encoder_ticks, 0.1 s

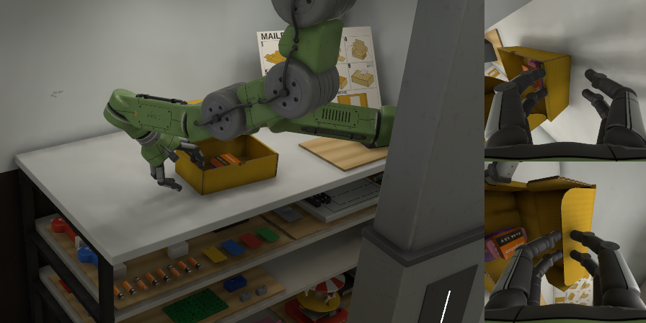R joints -50 -21 41 72 -43 -64 87, 527 62 173, 92 0 -39, 39 0 92, 11, tips 19 -12 148, 18 15 146, -18 15 146, -18 -12 147. L joints 20 0 44 35 75 -116 -74, 492 189 57, 1 -63 -77, 1 77 -63, 60, tips 19 37 146, 18 -38 146, -18 -38 146, -18 38 146. Torso joints 816. Base. Camera -754 900 826, 73 -51 -45, -54 -84 8
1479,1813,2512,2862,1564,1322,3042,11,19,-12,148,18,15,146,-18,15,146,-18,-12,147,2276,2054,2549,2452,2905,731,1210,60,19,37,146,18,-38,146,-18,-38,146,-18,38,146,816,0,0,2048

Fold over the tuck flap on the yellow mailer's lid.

1503,1819,2543,2839,1688,1291,2964,33,19,-27,146,18,28,146,-18,28,146,-18,-27,145,2269,2053,2540,2455,2883,744,1207,45,19,38,146,18,-25,145,-18,-26,145,-18,38,146,815,0,0,2048
